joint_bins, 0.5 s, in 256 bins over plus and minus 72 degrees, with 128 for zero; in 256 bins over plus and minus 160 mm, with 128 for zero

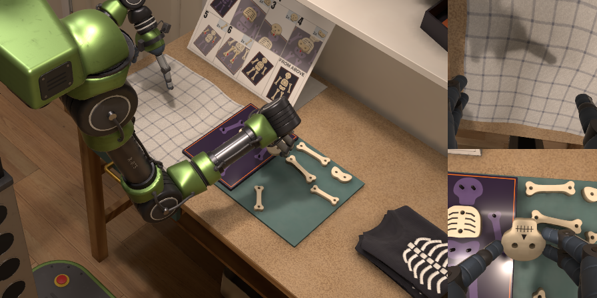R joints 14 13 99 41 -100 70, 608 -272 890, 43 -4 -90, 12 -99 10, 45, tips 0 -31 145, 12 31 147, -12 31 147. L joints -1 15 103 42 -107 113, 540 139 913, -1 0 -100, 9 -100 0, 126, tips 0 75 145, 12 -74 147, -12 -74 147. Torso joints 627. Base. Camera -475 -984 2248, 53 43 -73, 69 -72 7

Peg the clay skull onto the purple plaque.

122 132 125 112 116 91 61 128 128 128 128 128 128 128 128 128 128 128 128 128 128 128 255 128 128 128 128 128 128 128 128 128 128 128 128 128
